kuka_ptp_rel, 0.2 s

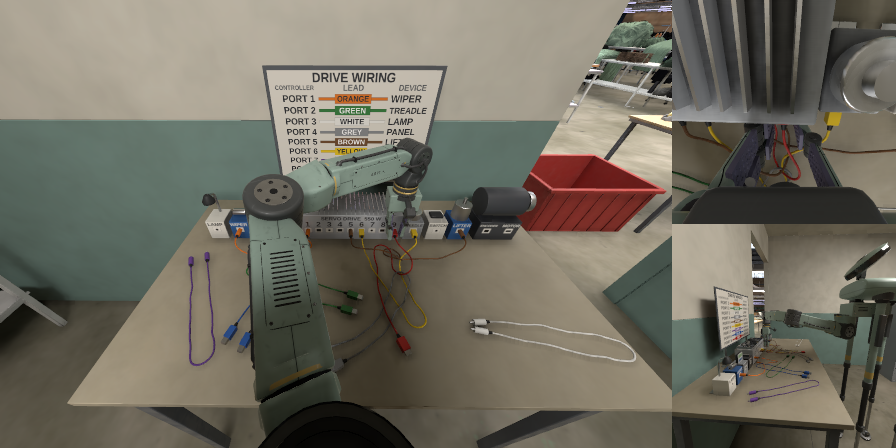R joints -23 103 93 81 -103 -89 -59, 786 -183 59, 1 0 -100, 2 -100 0, 25. Torso joints 604. Base. Head 0 40. Camera 241 0 543, 77 0 -64, 0 -100 0

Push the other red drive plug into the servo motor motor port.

PTP_REL {A1 -0.25, A2 0.92, A3 -1.18, A4 0.14, A5 -0.72, A6 -1.25, A7 -0.16}
